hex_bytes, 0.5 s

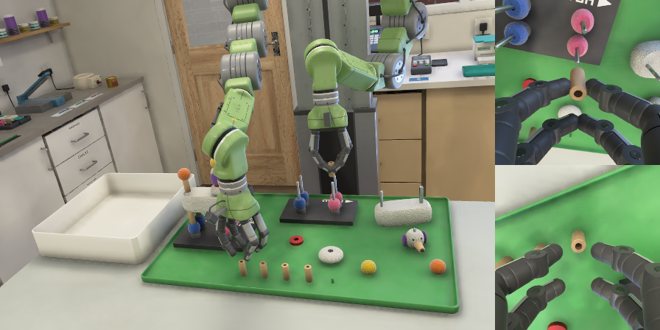R -93 580 881, 0 100 0, -79 0 61, 24, tips 18 -20 146, 18 20 147, -18 20 147, -18 -20 147. L 134 481 1041, -3 98 -18, 99 0 -14, 10, tips 18 13 146, 18 -13 146, -18 -5 145, -18 6 145. Base. Camera 647, -6 40 92, 99 15 0

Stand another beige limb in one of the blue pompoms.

800800800800800800CF480080080080080080080080080080080080082E7FB83680B801811FFF800800800800800800800800800800800800800800800
